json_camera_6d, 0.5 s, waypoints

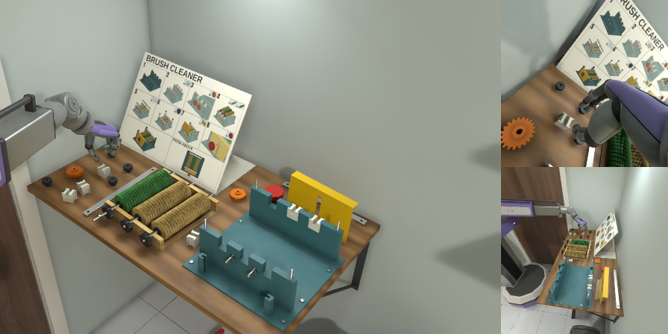R -420 -37 1507, -4 82 58, 65 -42 64, 33, tips 15 23 122, 24 72 123, 6 72 123, -9 31 78, -18 32 70. Base. Camera 955, 5 -81 -59
{"arm": {"position": [-0.420, -0.037, 1.507], "rotation": [-0.762, -0.397, 0.512, 0.647, -0.419, 0.638], "gripper": 0.033, "thumb": [0.015, 0.023, 0.122], "index": [0.024, 0.072, 0.123], "middle": [0.006, 0.072, 0.123], "ring": [-0.009, 0.031, 0.078], "little": [-0.018, 0.032, 0.070]}, "base": [0.000, 0.000, 0.000]}

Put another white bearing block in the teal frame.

{"arm": {"position": [-0.429, -0.030, 1.523], "rotation": [-0.763, -0.405, 0.504, 0.645, -0.423, 0.636], "gripper": 0.034, "thumb": [0.015, 0.023, 0.122], "index": [0.024, 0.072, 0.123], "middle": [0.006, 0.072, 0.123], "ring": [-0.009, 0.031, 0.078], "little": [-0.018, 0.033, 0.071]}, "base": [0.000, 0.000, 0.000]}
